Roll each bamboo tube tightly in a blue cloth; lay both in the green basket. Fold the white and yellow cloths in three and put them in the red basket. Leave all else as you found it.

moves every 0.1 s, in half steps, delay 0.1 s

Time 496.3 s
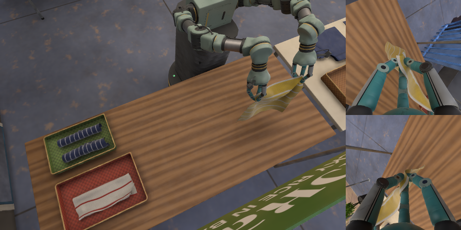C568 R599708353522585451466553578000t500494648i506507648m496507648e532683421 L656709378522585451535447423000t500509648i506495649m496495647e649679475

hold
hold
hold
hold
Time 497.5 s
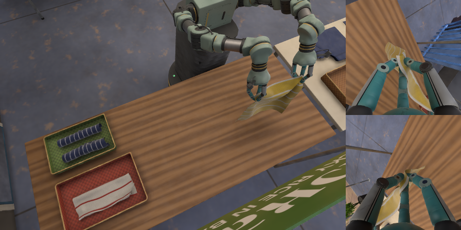C568 R599708353522585451466553578000t500494648i506507648m496507648e532683421 L656709378522585451535447423000t500509648i506495649m496495647e649679475

hold
hold
hold
hold
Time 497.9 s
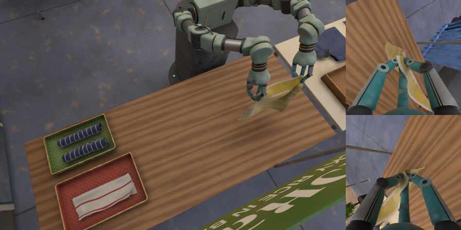C568 R599708353522585451466553578000t500494648i506507648m496507648e532683421 L656709378522585451535447423000t500509648i506495649m496495647e649679475

hold
hold
hold
hold
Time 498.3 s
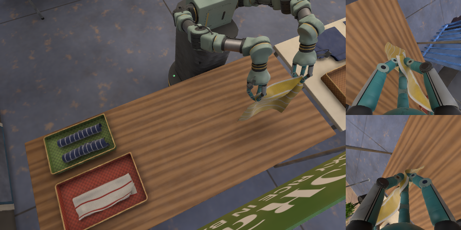C568 R599708353522585451466553578000t500494648i506507648m496507648e532683421 L656709378522585451535447423000t500509648i506495649m496495647e649679475

hold
hold
hold
hold
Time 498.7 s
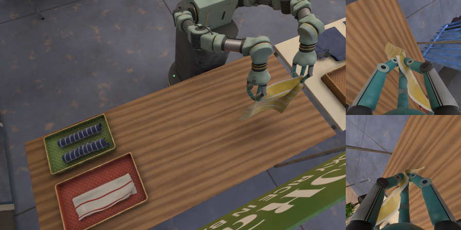C568 R599708353522585451466553578000t500494648i506507648m496507648e532683421 L656709378522585451535447423000t500509648i506495649m496495647e649679475

hold
hold
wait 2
R499510506500500502500 L499510506
R497524507 L498524510
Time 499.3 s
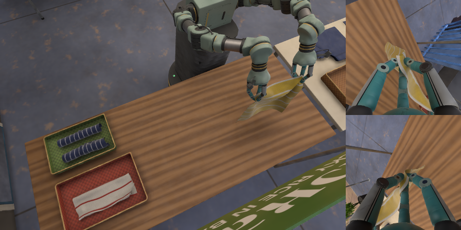C568 R599708353522585451466553578000t500494648i506507648m496507648e532683421 L656709378522585451535447423000t500509648i506495649m496495647e649679475

R493542513500498502500 L497542516
R489554516 L494554521500502500500
R483562525502498500500 L490560529502502500500
R481564533504500501500e454522483 L487564538504502501500
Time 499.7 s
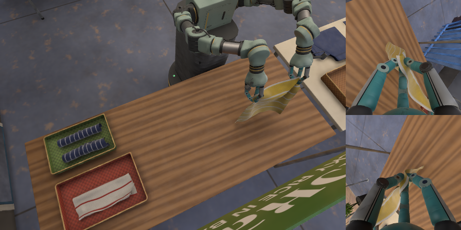C568 R598715354521585451465553577000t500494648i506507648m496507648e529685419 L656715380522585451535447423000t500509648i506495649m496495647e653680477

R478562541506500503500e458516488 L483564546
R477560547506500503500 L482562552506500503500
R474558552507500503500 L479558555506500503500
R473556556507500503500 L477554555507500503500
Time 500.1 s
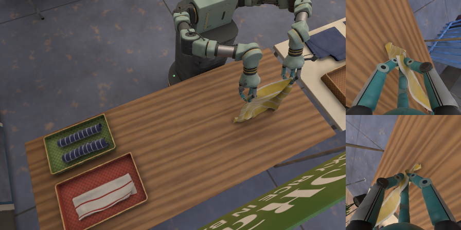C568 R595724359520586453465551578000t500494648i506507648m496507648e521688416 L653724386521585453534448422000t500509648i506495649m496495647e661682481

R473554556507500503500 L475554556507500503500
R473554556507500503500 L475554554507500503500
R475556554507500503500 L477556555507500503500
R477556555507500503500 L477556555507500503500
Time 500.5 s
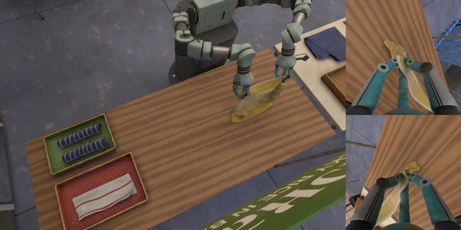C568 R591734369519588456464548580000t500494648i506507648m496507648e513690415 L649734395520588456536452420000t500509648i506495649m496495647e667683485

R477556555507500503500 L477556555507500503500
R475556554 L475556554507500503500e519514510
R475556554508500501500 L475556554507500503500
R475556554508500501500 L475556554
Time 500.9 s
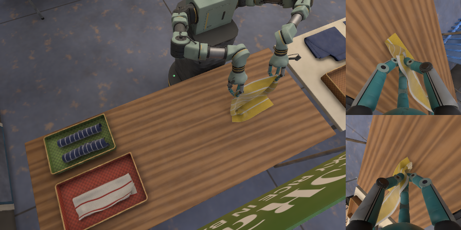C568 R587743377517590459463544582000t500494648i506507648m496507648e508692415 L646744403518590460536456418000t500509648i506495649m496495647e671685487

R475554554507500503500 L475556554507500503500
R475554554507500503500 L477556555507500503500
R475554554507500503500 L477554555507500503500
R475554554509500504500 L477554557507500503500
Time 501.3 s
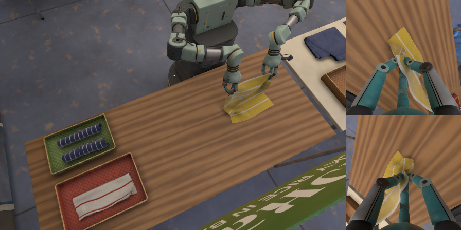C568 R584752385516591463463541583000t500494648i506507648m496507648e504694414 L642753411517591463537459417000t500509648i506495649m496495647e674688489

R475554554509500504500 L475554556507500503500
R475554556509500504500 L475554556509500504500
R475554554507500503500 L475554554509500504500
R475554554507500503500e493514497 L475554554509500504500
